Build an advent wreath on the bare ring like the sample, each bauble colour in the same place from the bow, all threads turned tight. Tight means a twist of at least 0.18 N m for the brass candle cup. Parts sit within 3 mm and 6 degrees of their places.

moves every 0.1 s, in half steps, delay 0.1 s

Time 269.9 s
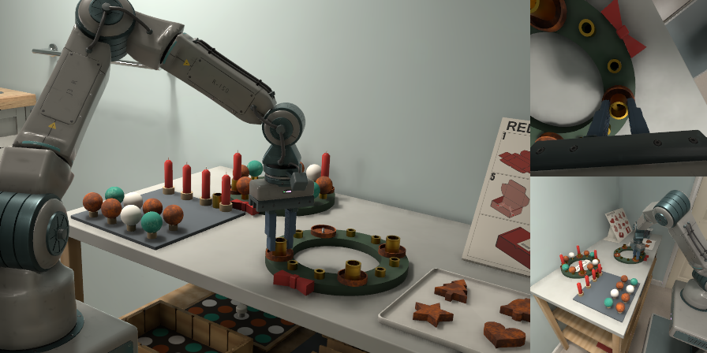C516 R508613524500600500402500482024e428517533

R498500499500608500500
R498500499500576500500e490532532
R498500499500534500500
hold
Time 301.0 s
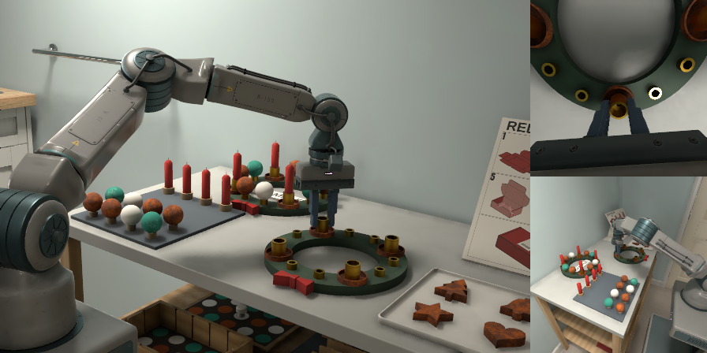C516 R531613555500600499400500499024e444540545

R499500502501576498500
R499500502501534498500
hold
hold
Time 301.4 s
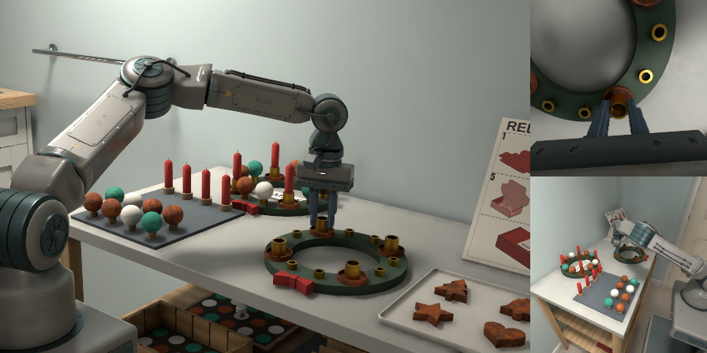C516 R531613555500600499406500533024e444543547

R500500500500500500500
hold
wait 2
R500500500500500500500
hold
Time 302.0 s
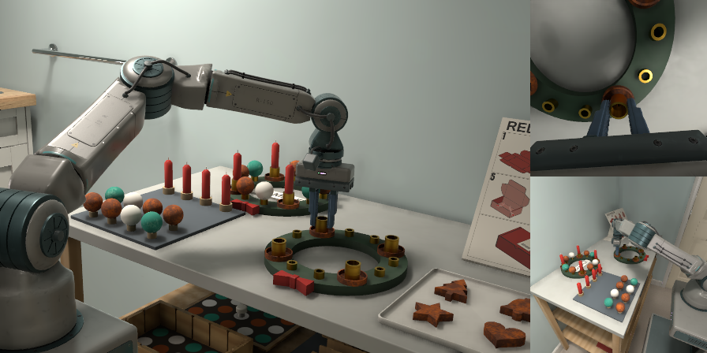C516 R531613555500600499406500534024e444543547

hold
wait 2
R500500500500498500511
hold
hold
